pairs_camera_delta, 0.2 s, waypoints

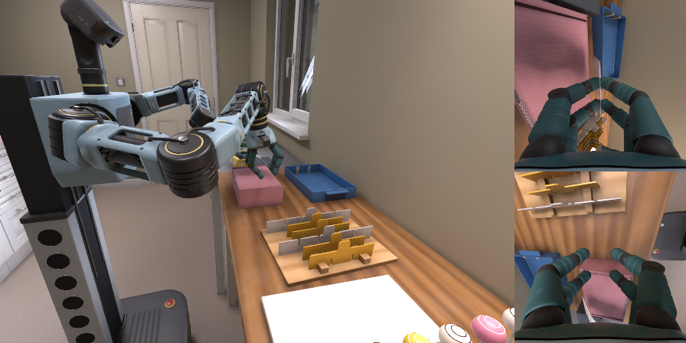R 27 -3 716, 19 90 39, -96 26 -13, 28, tips 19 -22 131, 19 22 131, -19 22 131, -19 -22 131. L -18 -73 899, 79 48 38, 57 -81 -16, 0, tips 19 6 130, 19 -6 129, -19 -5 130, -19 7 130. Base. Camera 420, 1 -94 -35

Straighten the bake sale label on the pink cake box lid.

R: grip=+1 index index_x=+0 index_y=+0 index_z=+0 middle middle_x=+0 middle_y=+0 middle_z=+0 ring ring_x=+0 ring_y=-1 ring_z=+0 | L: position x=-1 y=+0 z=+1 grip=+1 thumb thumb_x=+0 thumb_y=-11 thumb_z=-6 index index_x=+0 index_y=+11 index_z=-5 middle middle_x=+0 middle_y=+14 middle_z=-7 ring ring_x=+0 ring_y=-16 ring_z=-9 | base forward=+0 left=+0 turn_left=+0.0
